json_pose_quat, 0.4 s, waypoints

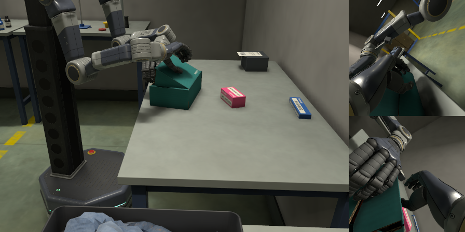R 539 -134 935, 49 44 -75, 5 85 53, 40, tips 15 21 123, 21 76 125, 4 76 125, -13 77 121, -28 79 109. L 418 -145 869, 13 -44 -89, 22 89 -41, 30, tips 15 -24 124, 21 -69 125, 4 -69 126, -13 -70 122, -28 -71 109. Base. Camera 793 -1306 1299, -21 88 -44, 97 24 1
{"right": {"position": [0.539, -0.134, 0.935], "rotation": [0.237, 0.091, 0.931, 0.262], "gripper": 0.040, "thumb": [0.015, 0.021, 0.123], "index": [0.021, 0.076, 0.125], "middle": [0.004, 0.076, 0.125], "ring": [-0.013, 0.077, 0.121], "little": [-0.028, 0.079, 0.109]}, "left": {"position": [0.418, -0.145, 0.869], "rotation": [0.091, 0.093, 0.967, -0.220], "gripper": 0.030, "thumb": [0.015, -0.024, 0.124], "index": [0.021, -0.069, 0.125], "middle": [0.004, -0.069, 0.126], "ring": [-0.013, -0.070, 0.122], "little": [-0.028, -0.071, 0.109]}, "base": [0.000, 0.000, 0.000]}

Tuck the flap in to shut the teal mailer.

{"right": {"position": [0.535, -0.133, 0.917], "rotation": [0.227, 0.095, 0.933, 0.262], "gripper": 0.053, "thumb": [0.033, 0.008, 0.124], "index": [0.021, 0.077, 0.125]}, "left": {"position": [0.424, -0.144, 0.869], "rotation": [0.136, 0.095, 0.962, -0.216], "middle": [0.004, -0.070, 0.125], "ring": [-0.014, -0.067, 0.121], "little": [-0.032, -0.073, 0.109]}}
